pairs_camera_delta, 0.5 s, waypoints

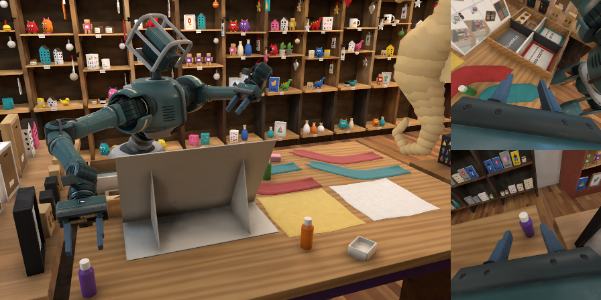R -318 218 812, 28 72 -63, -95 12 -28, 56. L 33 -160 1433, -59 78 -22, -62 -26 74, 50. Base. Camera 560, -1 -94 -33

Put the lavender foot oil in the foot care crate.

R: position x=+12 y=+37 z=-23 rotation rx=-0.5 ry=+0.0 rz=+0.1 | base forward=+0 left=+0 turn_left=+0.0
